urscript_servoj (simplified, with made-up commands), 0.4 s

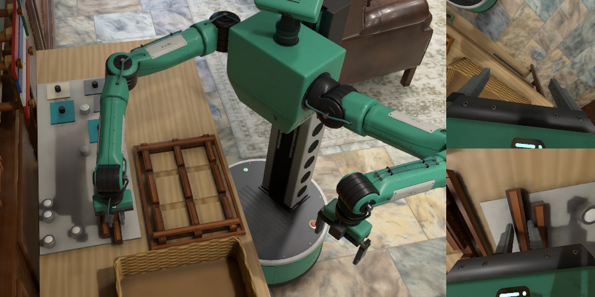R joints 91 10 -106 61 -81 77 -10, 721 -36 817, 0 0 -100, 86 -50 0, 26. L joints 4 104 11 107 108 -99 19, 438 538 1059, 0 0 -100, 0 100 0, 110. Torso joints 543. Base. Camera 1190 824 2195, -49 -46 -74, -72 70 5
right: servoj([1.5967, 0.1715, -1.8489, 1.0565, -1.4141, 1.3424, -0.1790])
right: rq_move(194)
left: servoj([0.0625, 1.8168, 0.1857, 1.8634, 1.8801, -1.7298, 0.3325])
left: rq_move(0)
set_torso([0.543])
set_base([0.000, 0.000, 0.0000])

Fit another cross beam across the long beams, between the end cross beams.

right: servoj([1.5841, 0.1678, -1.8527, 1.0493, -1.4204, 1.3315, -0.1803])
left: servoj([0.0633, 1.8163, 0.1853, 1.8637, 1.8798, -1.7302, 0.3327])
set_base([0.000, 0.000, 0.0005])
